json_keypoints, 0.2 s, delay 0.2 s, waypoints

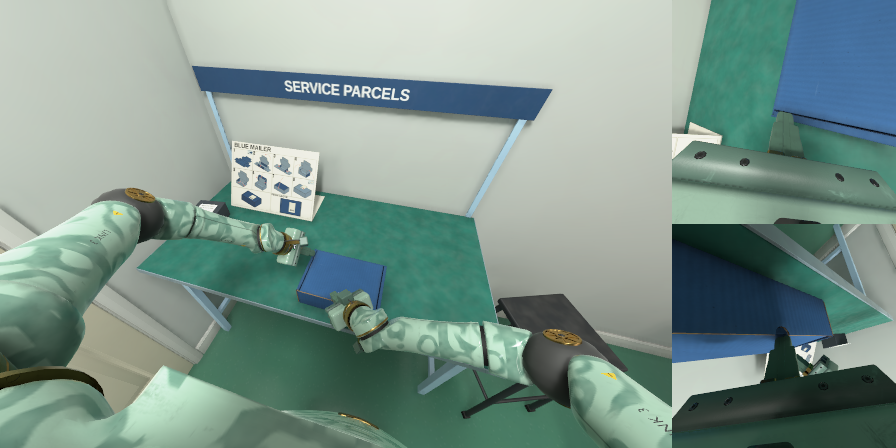R 414 115 93, 54 58 -61, -73 68 -1, 0. L 547 241 93, 49 -43 -76, -84 0 -54, 0. Base. Head 16 45. Camera 106 23 713, 68 20 -70, 28 -96 0
{"right": {"points": [349.0, 45.9, 166.5, 421.4, 108.3, 93.2, 406.7, 121.9, 93.0]}, "left": {"points": [488.6, 292.4, 184.0, 539.1, 240.8, 87.6, 555.8, 240.7, 98.5]}, "base": [0.0, 0.0, 0.000], "head": [0.280, 0.780]}

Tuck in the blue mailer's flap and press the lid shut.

{"right": {"points": [343.4, 33.9, 197.9, 415.0, 95.8, 123.6, 400.2, 109.7, 123.6]}, "left": {"points": [493.4, 290.4, 218.9, 543.3, 238.8, 122.1, 560.2, 238.9, 132.8]}, "base": [-0.1, -0.5, 0.000], "head": [0.262, 0.780]}
